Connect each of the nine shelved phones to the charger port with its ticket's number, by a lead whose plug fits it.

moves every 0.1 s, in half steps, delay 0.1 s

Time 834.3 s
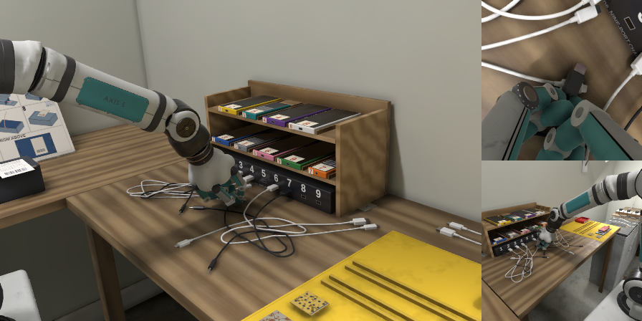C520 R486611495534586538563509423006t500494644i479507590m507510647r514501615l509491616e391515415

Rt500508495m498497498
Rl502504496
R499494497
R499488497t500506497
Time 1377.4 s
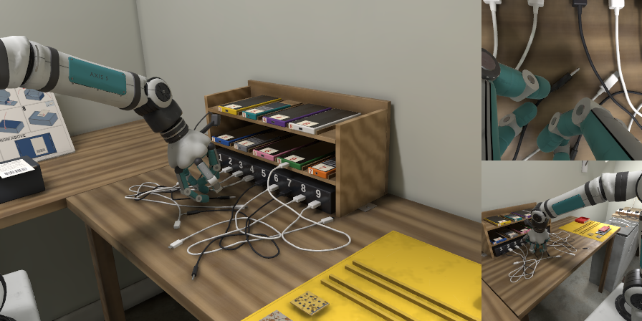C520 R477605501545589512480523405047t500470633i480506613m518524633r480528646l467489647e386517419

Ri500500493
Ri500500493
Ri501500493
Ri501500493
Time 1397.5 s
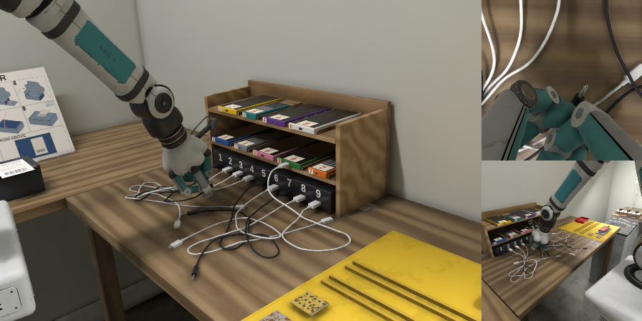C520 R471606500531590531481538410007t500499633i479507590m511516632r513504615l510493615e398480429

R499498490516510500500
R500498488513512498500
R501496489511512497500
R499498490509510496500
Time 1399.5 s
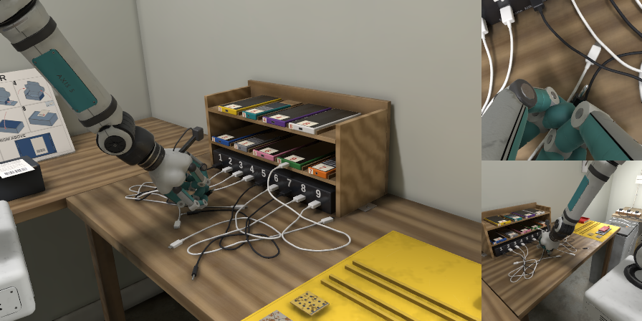C520 R473606492562571533460565435007t500499633i479507590m510515632r513504614l510493615e394478427

R499498493492512493500
R499498493490512494500
R500500491488514498500
R500500491489514499500
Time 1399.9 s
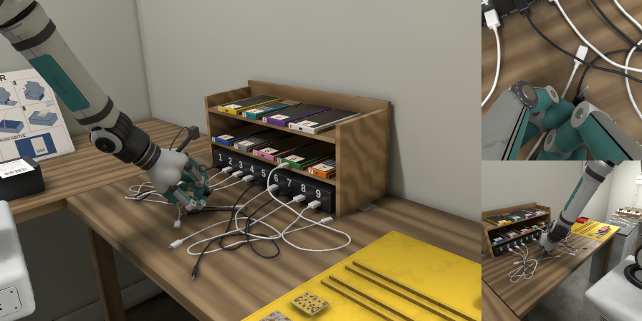C520 R473606490567571523457562434007t500499633i479507590m511516632r513504615l510492615e394479429

R500500491488514500500
R500500491486516501500
R501498494486518504500
R501500494487518507500
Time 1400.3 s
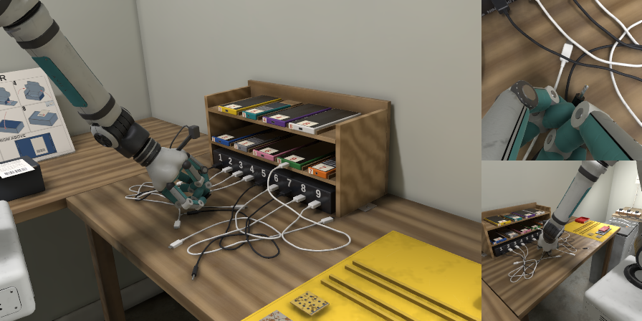C520 R473606489568573507449555434007t500499633i479507590m510516632r513504615l510493615e394480432

R502500492488518509500
R502500492489518512500
R502502492489520515500
R502500492490522517500
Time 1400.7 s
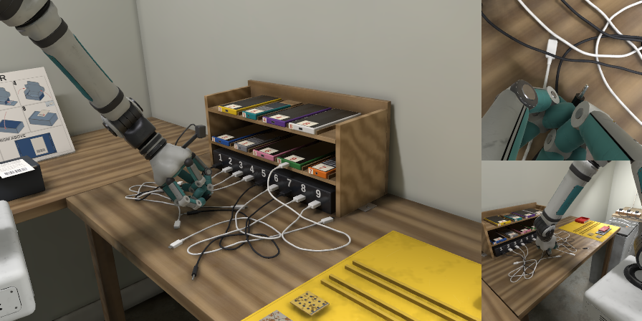C520 R473607487562578492436545437007t500499633i479507590m510516632r513504615l510493615e396481436

R502500492494522519500
R501500494496520523500
R501500494499520527500
R503498495501520528500
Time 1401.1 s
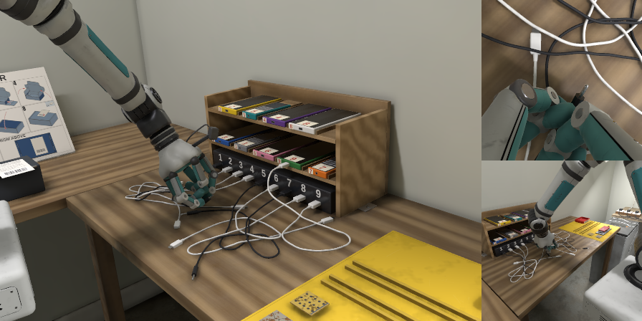C520 R473607485546586479421530447007t500499633i479507590m510516632r513504614l510493615e400483439

R503498495503518524500
R501500494504514518500
R504498489501510510500
R509498480501508503500
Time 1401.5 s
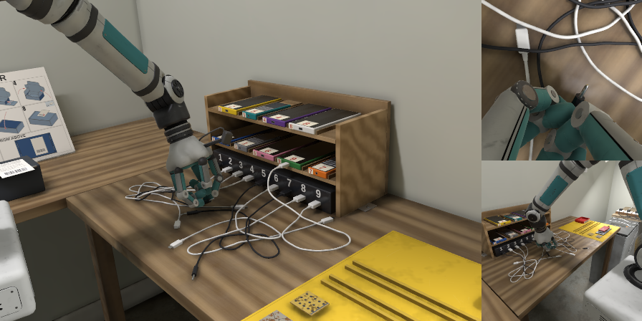C520 R474608484528593475411516458007t500499633i479507590m510516632r513504615l510492615e404485440

R514500471500510500500
R516500463500514500500
R520500461500516500500
R521500459500516500500
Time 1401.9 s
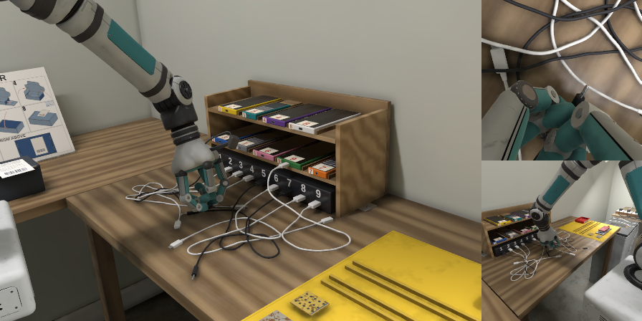C520 R477608478526593473407516466007t500499633i479507590m510516632r513504615l510493615e406485439

R518500460500516500500
R518500460500514500500
R520500461500514500500
R519500462501516498500
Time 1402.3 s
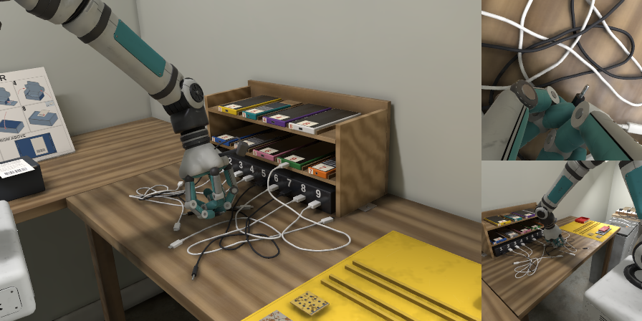C520 R482608469522593470404516478007t500499633i479507590m510516632r513504615l510493615e409485436

R509500475501512498500
R498500492500508500500
R487500511
R479500525502502501500
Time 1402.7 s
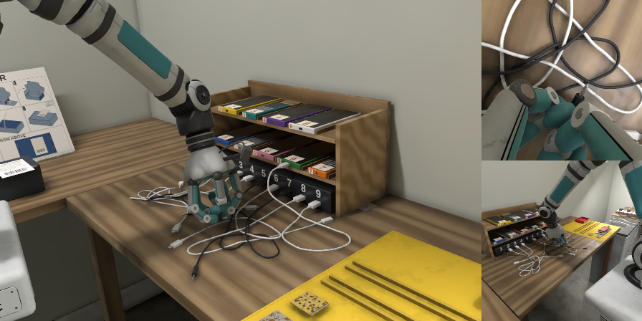C520 R482609467520593469402516485007t500499633i479507590m510516632r513504614l510493615e409485436

R479500525
R485500519
R492500510
hold
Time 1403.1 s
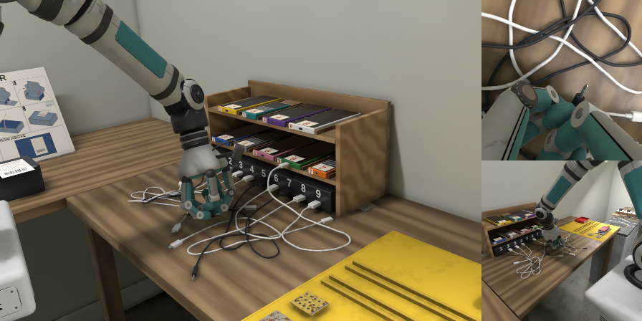C520 R479609471520593469402516486007t500499633i479507590m511516632r513504615l510492615e409485437

hold
R494500494501500498500
R490504490
R488506489502502497500
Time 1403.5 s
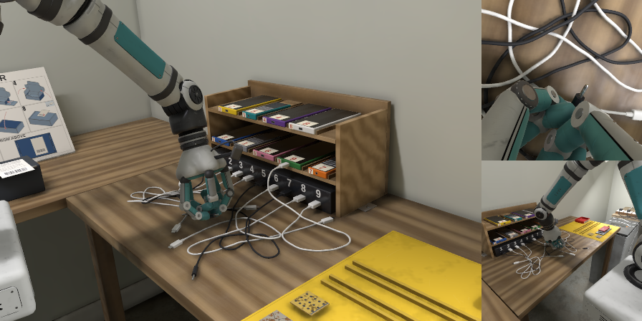C520 R478610471520593469402517486007t500499633i479507590m511516632r513504615l510493615e408485437

R488508489500502496500
R491510491
R496510495501502498500
R499508497
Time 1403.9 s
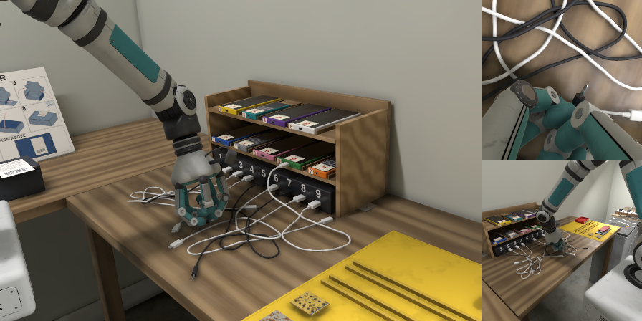C520 R476612469522593469403519487006t500499633i479507590m511516632r513504615l510493615e407485437

R499504497
hold
hold
hold
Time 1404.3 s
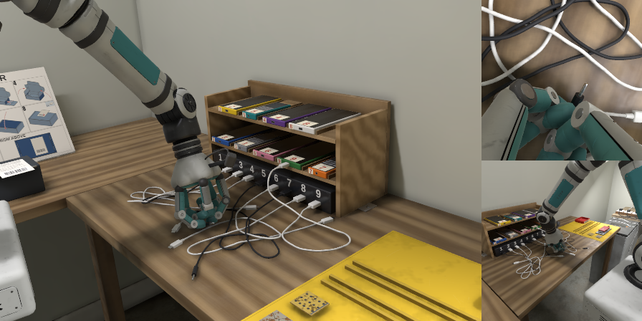C520 R476613469522593470403519488007t500499633i479507590m511516632r513504614l510493615e408485437

hold
hold
hold
hold
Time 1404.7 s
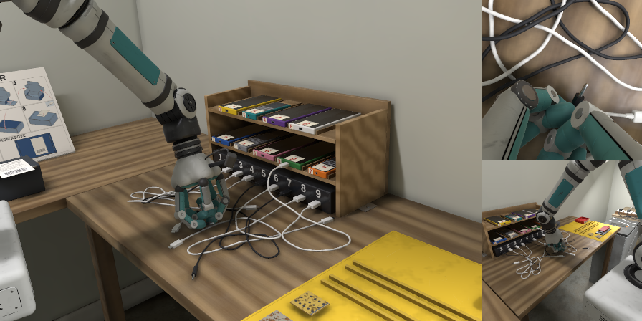C520 R476613469522593470403519488007t500499633i479507590m511516632r513504615l510492615e408485437

hold
Ri500499502r500498499l501502499
Rt500504496m499498499
hold
hold
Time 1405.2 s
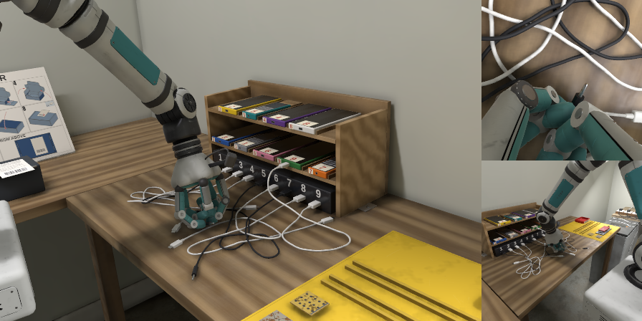C520 R476613469522593470403519488007t500499633i479507590m511516632r514504615l510492615e408485437

Rl501502499
Rr500498499
Rm499499499
hold
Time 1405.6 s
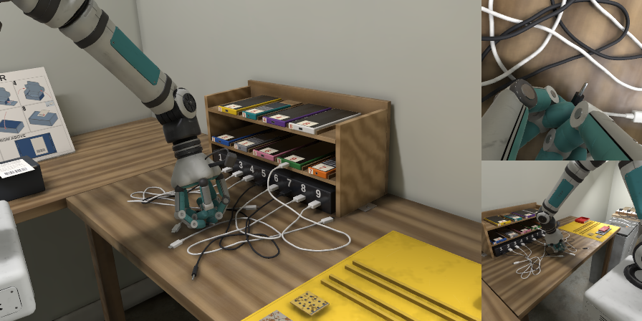C520 R476613469522593470403519488007t500498633i479507590m511516632r514504615l510492615e408485437

hold
hold
Rt500505495
Rt500501501m501501500
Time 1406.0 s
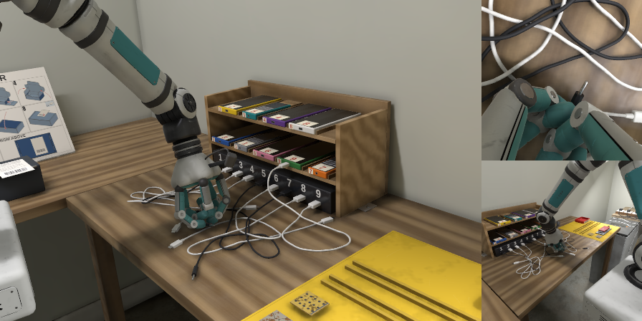C520 R476613469522593470403519488008t500498634i479507590m511516632r514504615l510492615e408485437

Rt500499501
hold
Rt500499501l501502499
Rt500499500m501501501
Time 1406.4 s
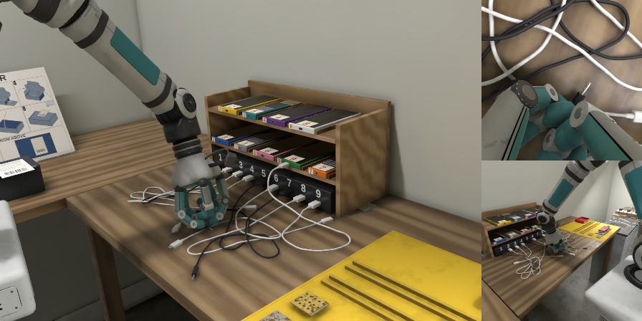C520 R476613469522593470403519488009t500497635i479507590m511517632r514504615l510492616e408485437

Rt500499500
Rt500499500m502501501l501502499
hold
Rt500499501m501501501
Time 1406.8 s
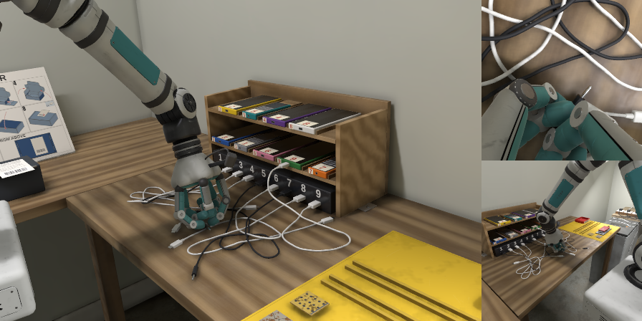C520 R476613469522593470403519488011t500496636i479507591m512518633r514504615l510492616e408485437

Rm501501501
hold
Rt500499501m501501501
hold
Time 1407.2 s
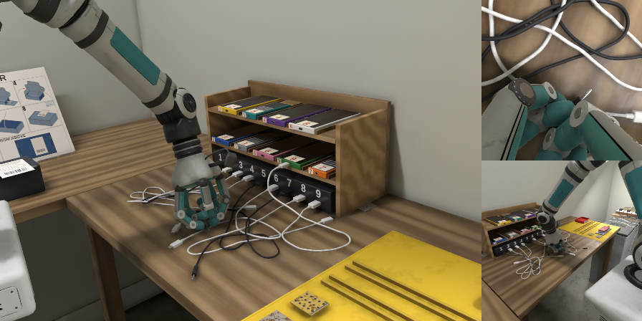C520 R476613469522593470403519488012t500495637i479507591m513518634r514504615l510492617e408485437

hold
R501490498t500489503i501500502m503504506r497486488l506513484
R498482499500498500500t500483503r497485486l506513483
R493476505496494503500t500483503m503504506r497485486
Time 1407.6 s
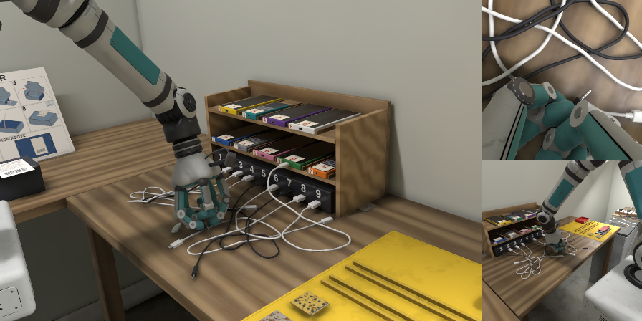C520 R476612469522593470403519487018t500489639i479507590m515521638r514503615l510493616e407484437

R485476510491490504500t500481502m503505505r497485486l506513483
R480480516486482504500t500479502m503505505
R476486519484478505500m504505505
R480492516484482505500m503504503
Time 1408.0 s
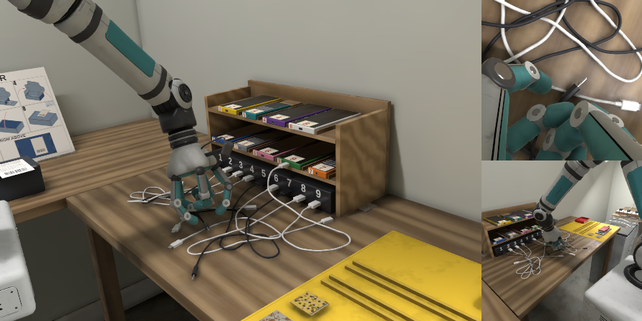C520 R473608472523591466404516478036t500468642i479507590m519526644r514503615l510493615e405484438

R484494512489486503500
R491496504495492502500t500499501
R497498498t500499501
Rt500498501
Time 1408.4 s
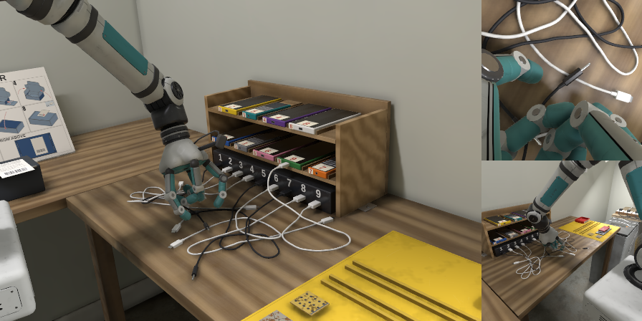C520 R470606475525588460406511467046t500459643i479507590m522530646r514503615l510493615e404485440

Rt500498501
Rt500510501m493491500
Rt500521501m494492502
Rt500519501m493491501
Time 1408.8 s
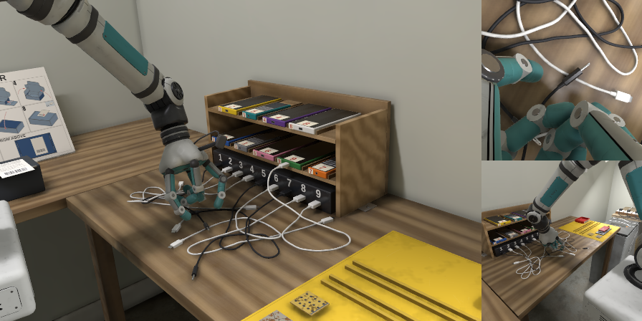C520 R470606475525588460406511467036t500467645i479507590m518525647r514503615l510493615e404485440

Rt500510501m494492499
Rt500502502
Rt500500501
hold
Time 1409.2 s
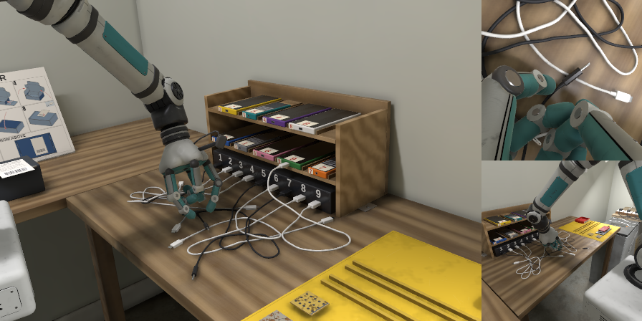C520 R470607475525588460406511467024t500476646i479507590m513518647r514503615l510493615e404485440

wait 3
Rt500507500m497496500
hold
Rt500505500m498497500
hold
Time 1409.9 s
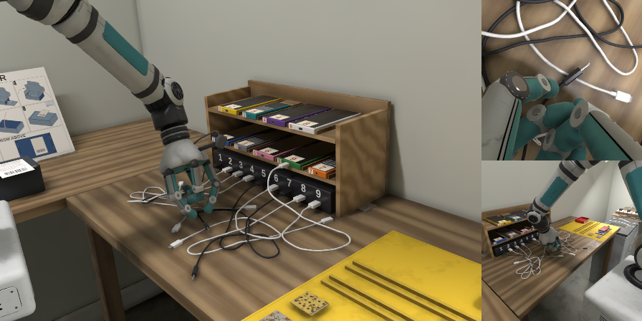C520 R470607475525588460406511467017t500482646i479507590m510514647r514503615l510493615e404485440

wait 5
R501500498498506499500
R502502497495512497500
R504504497490518492500
R505504498489524491500
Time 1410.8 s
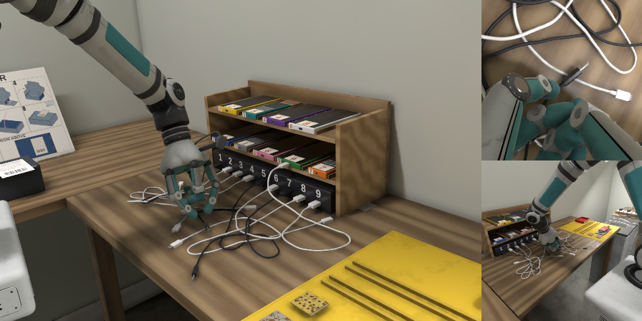C520 R470607474524587457405511471016t500483646i479507590m510513647r514503615l510493615e405486442

R506506497486526492500
R507506495485526494500
R506506497487524495500
R505506496487522495500
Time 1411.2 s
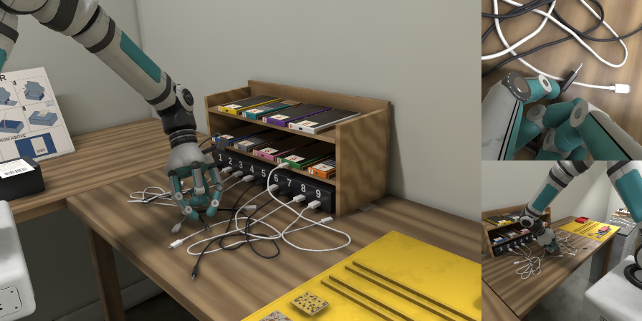C520 R471608474519581445402515488016t500483646i479507590m510513647r514503615l510493615e410491449

R503510495491516495500
R503512495497508498500
R501510494
R500506496
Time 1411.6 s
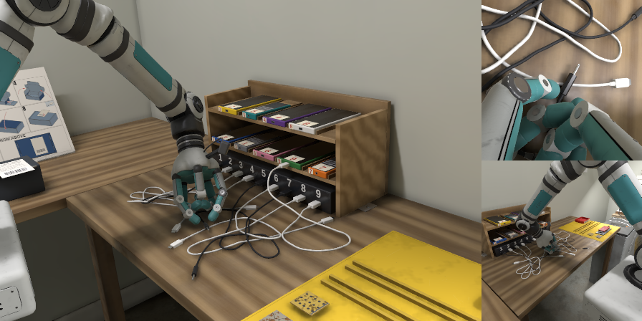C520 R472611473514577437402517499016t500483646i479507590m510513647r514503615l510493615e414495453

R500504496
R499500497
hold
hold
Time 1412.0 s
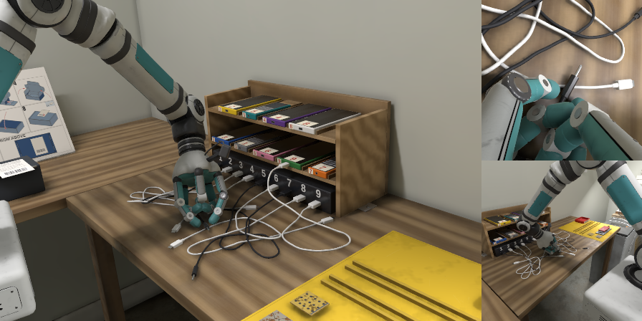C520 R472612473514577437402517499016t500483646i479507590m510513647r514503615l510493615e415496453

R498498499t500501499r499495496l502505495
R499498502
Rt500501499
Rt500501499l502505495
Rt500501499
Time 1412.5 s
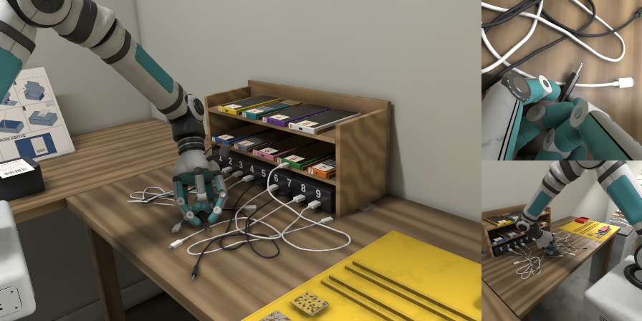C520 R472612473514577437402517499015t500485644i479507590m510513647r514503615l510493616e415496454

Rt500501499
Rt500503502m498498500
Rt500503502
Rm498498500
Rt500505499m499497500
Rt500507498m499497500
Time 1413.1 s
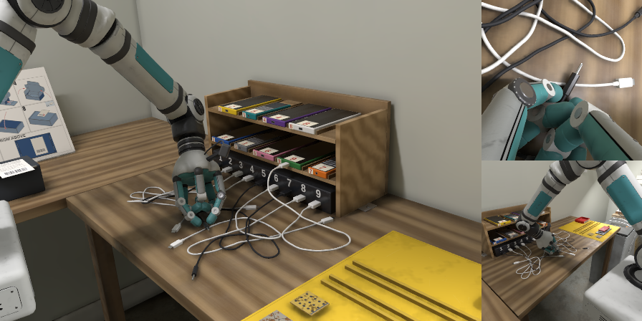C520 R472612473514577437402517499011t500488646i479507590m508512647r514503615l510493616e415496454

Rt500508497m498497500
Rm498497500
Rm497497499
Rm496496498
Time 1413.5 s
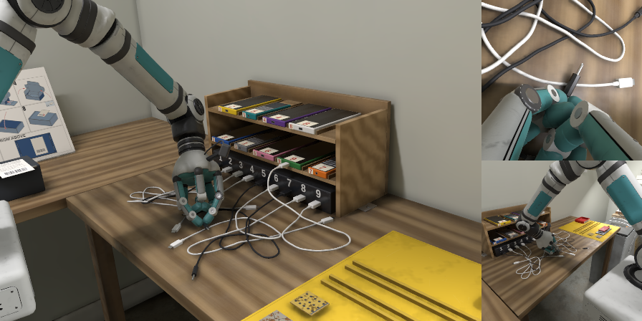C520 R472612473514577437402517499004t500495644i479507590m507509647r514503615l510493616e415496454

Rt500503498m496495497
Rm496495497
Rm495495497
Rt500503498m495495497
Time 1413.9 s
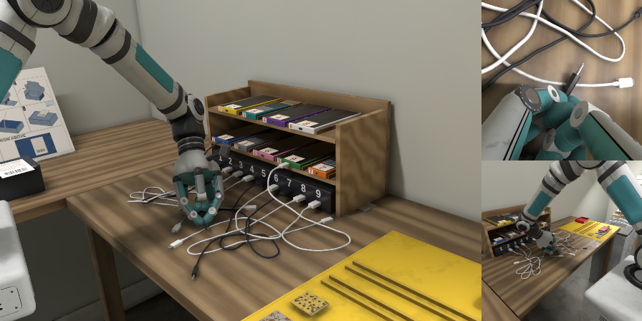C520 R472612473514577437402517499002t500495644i479507590m505506646r514503615l510493616e415496454

hold
R499498497t500504497m495496496
R499496497
R499488497t500505497
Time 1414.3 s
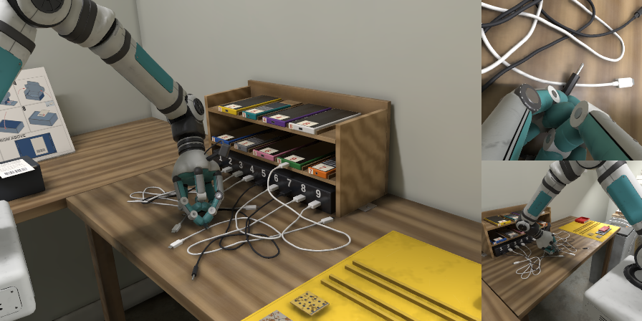C520 R472611473514577437402517499001t500496643i479507590m504506646r514503615l509493616e414496454

R499484497t500503498
R499488497m497497498
Rt500500499m498497498
hold
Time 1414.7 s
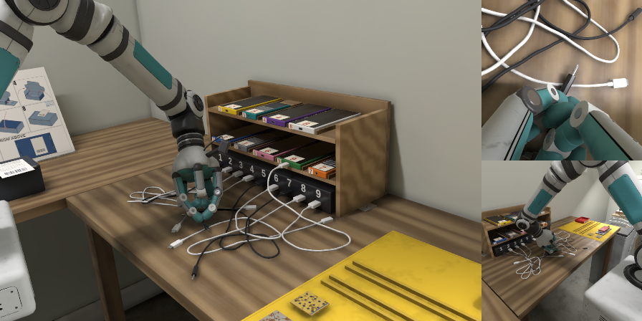C520 R472609473514577437402517499002t500496643i479507590m504507646r514503615l509493616e414495453

hold
hold
Rt500502499e504496505
hold
Re509490509
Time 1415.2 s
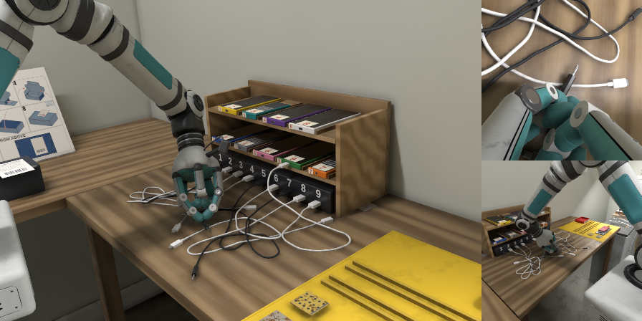C520 R472609473514577437402517499002t500495643i479507590m505507646r514503615l509493616e414494453

R499500497e509486512
Re511484513
Re512484516
Re514482517
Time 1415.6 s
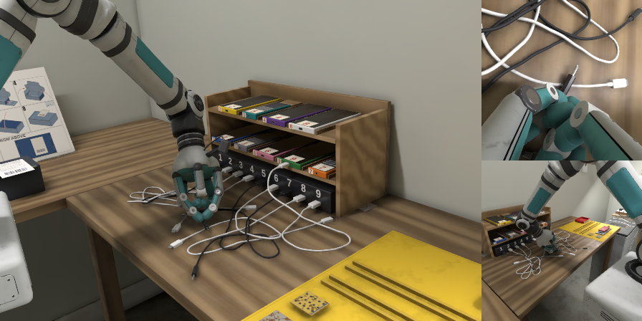C520 R472609473514576437402517499002t500495643i479507590m505507646r514503615l509493616e416492455

Re514482517
Re514482517
Re514482517
Re514482517
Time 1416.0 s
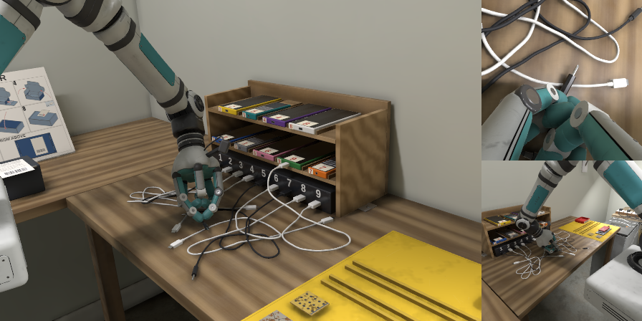C520 R472609473514576437402517499002t500495643i479507590m505507646r514503615l509493616e418487458

Rt500502498e514482517
Re514484517
Rt500503498e512486516
Re509488512
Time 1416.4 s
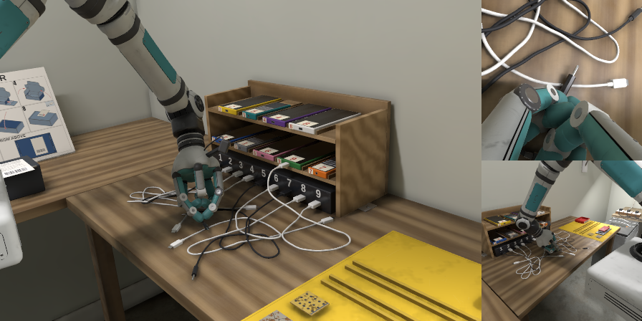C520 R472609473514576437402517499002t500495642i479507590m505507646r514503615l509493616e421483462

Re509490509
Rt500502499e505492507
R499496497
Rt500502500e503496504
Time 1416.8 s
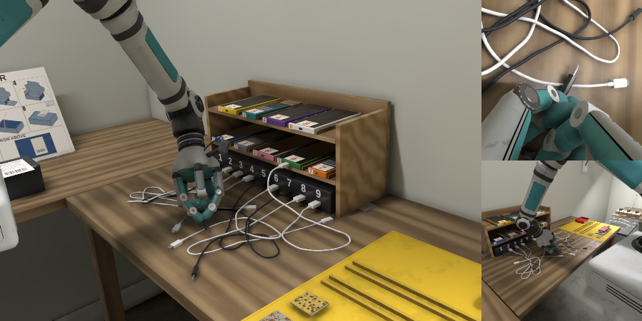C520 R472609473514577437402517499002t500495642i479507590m505507646r514503615l509493616e423481464

Rt500502499
hold
Rt500500499
hold
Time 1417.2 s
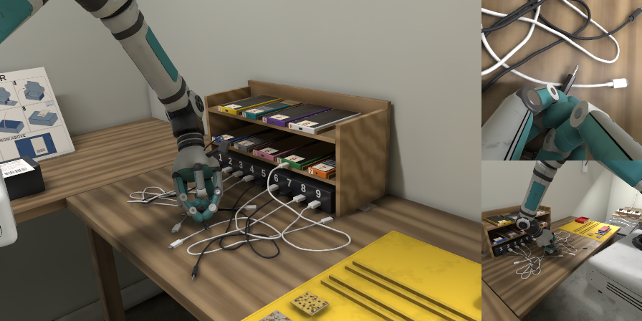C520 R472609473514577437402517499002t500495643i479507590m505507646r514503615l509493616e424480465

Rt500501499
R499498497503498502500t500502499r497485486l506513484
R499498497508496502500
R499496497516492504500
R499496497523488508500
